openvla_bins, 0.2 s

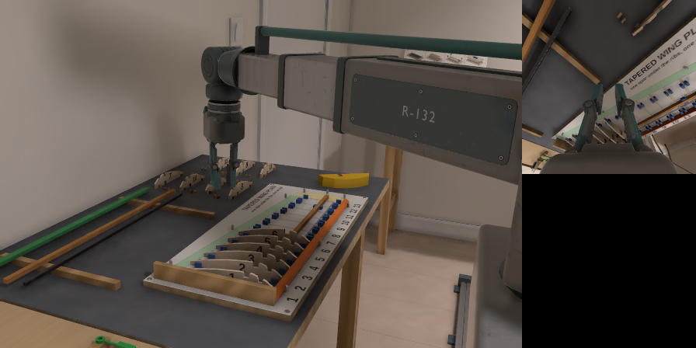R -76 12 1056, -3 95 30, 91 -10 41, 20. Camera 397, 2 -96 -29

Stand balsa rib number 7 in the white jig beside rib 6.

114 122 148 127 156 136 53
